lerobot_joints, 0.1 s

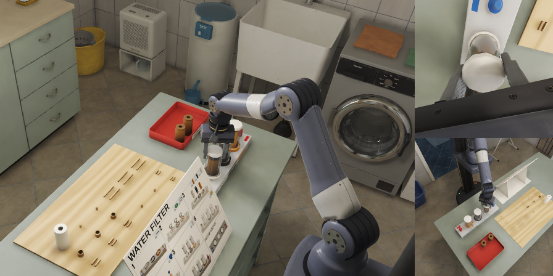R joints 28 52 66 0 61 -148, 546 -259 133, 0 0 -100, 86 50 0, 55. Torso joints 592. Base. Camera 155 884 1198, 27 -72 -64, -90 -43 10
{"j1.pos": 28.1, "j2.pos": 52.2, "j3.pos": 66.4, "j4.pos": 0.0, "j5.pos": 61.5, "j6.pos": -148.3, "grip.pos": 50, "t1.pos": 591.7, "forward.pos": 0.0, "left.pos": 0.0, "turn_left.pos": 0.0}

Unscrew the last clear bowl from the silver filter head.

{"j1.pos": 28.0, "j2.pos": 52.3, "j3.pos": 66.4, "j4.pos": -0.1, "j5.pos": 61.4, "j6.pos": -165.0, "grip.pos": 41, "t1.pos": 591.6, "forward.pos": -0.1, "left.pos": 0.0, "turn_left.pos": 0.0}
